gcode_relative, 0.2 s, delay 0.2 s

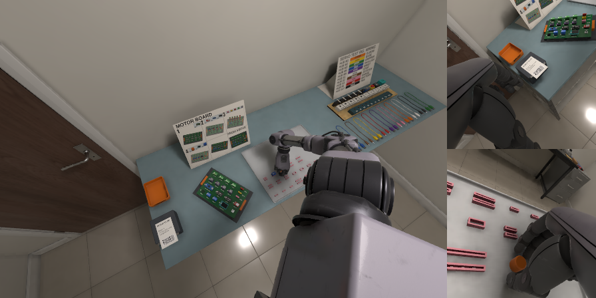R 48 -557 21, 1 0 -100, -46 89 0, 29, tips 15 25 124, 22 69 125, 5 69 125, -11 40 66, -27 38 59. L 346 280 370, -23 8 -97, -55 81 20, 96, tips 15 12 123, 26 -105 124, 5 -106 125, -16 -106 122, -40 -102 103. Base. Head -64 60. Camera 189 -60 936, 22 -45 -87, -90 -44 0

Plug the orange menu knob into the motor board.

T1 G91 G1 X0.0 Y0.0 Z0.0 A0.0 B0.0 C0.0 S15.0
T1 M100 (thumb) 0.0 2.5 0.0
T1 M100 (index) -0.3 -3.4 0.0
T1 M100 (middle) 0.0 -4.3 0.1
